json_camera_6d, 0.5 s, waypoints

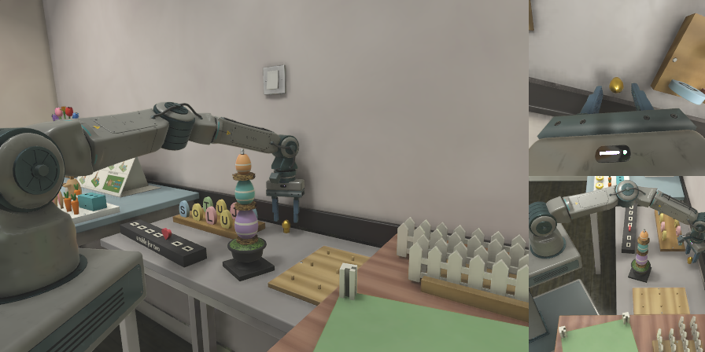R 68 131 1058, 4 98 19, -95 -3 31, 52. Base. Camera 381, -4 -98 -19
{"arm": {"position": [0.068, 0.131, 1.058], "rotation": [-0.307, 0.192, -0.932, -0.951, -0.025, 0.308], "gripper": 0.052}, "base": [0.000, 0.000, 0.000]}

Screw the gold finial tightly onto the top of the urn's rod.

{"arm": {"position": [0.069, 0.158, 1.063], "rotation": [-0.307, 0.193, -0.932, -0.951, -0.026, 0.308], "gripper": 0.052}, "base": [0.000, 0.000, 0.000]}
